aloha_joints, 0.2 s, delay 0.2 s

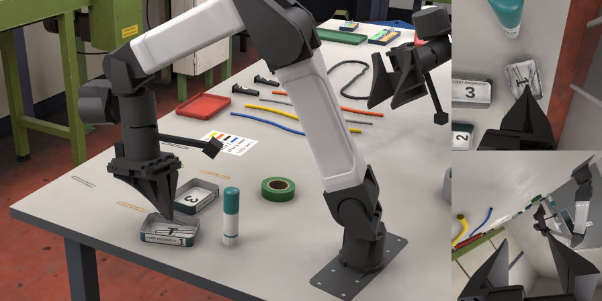R joints 23 -43 167 -12 45 5, 231 -94 946, 33 90 -27, -85 41 34, 75. L joints -20 26 93 68 98 -15, 335 439 890, -17 9 -98, -7 99 10, 0. Camera -267 1036 1413, 57 -70 -44, -77 -64 1
[-0.350, 0.461, 1.622, 1.191, 1.715, -0.259, 0.00, 0.406, -0.743, 2.918, -0.215, 0.794, 0.082, 1.00]

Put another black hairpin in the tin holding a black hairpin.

[-0.350, 0.487, 1.662, 1.127, 1.717, -0.259, 0.00, 0.406, -0.743, 2.918, -0.215, 0.794, 0.082, 1.00]
